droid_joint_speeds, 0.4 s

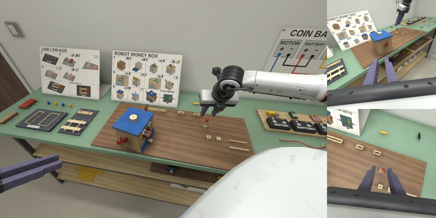R joints 106 97 -115 120 -120 73 69, 395 -521 115, 33 -28 -90, -65 -76 0, 39. L joints 47 44 -53 89 -61 54 -67, 516 55 159, 12 -91 -39, -99 -13 0, 20. Torso joints 378. Base. Head -39 40. Camera 136 -53 556, 60 -48 -64, -63 -78 0

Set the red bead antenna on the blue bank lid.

[-0.05, 0.05, -0.03, -0.05, -0.01, -0.10, -0.07, 0.69, 0.00, 0.00, 0.00, 0.00, 0.00, 0.00, 0.00, 0.84, 0.000, 0.000, 0.000, 0.000, 0.00, 0.00]
